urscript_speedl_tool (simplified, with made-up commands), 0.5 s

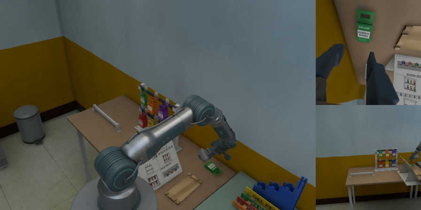R 314 1125 1167, -24 88 41, -86 -1 -50, 62. Base. Camera 1240, 0 55 84, 100 -1 0

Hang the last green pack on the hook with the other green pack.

speedl(in_tool([0.057, -0.005, 0.046, -0.11, -0.05, -0.20]), a=5)
rq_move(80)
set_base([0.000, 0.000, 0.000])
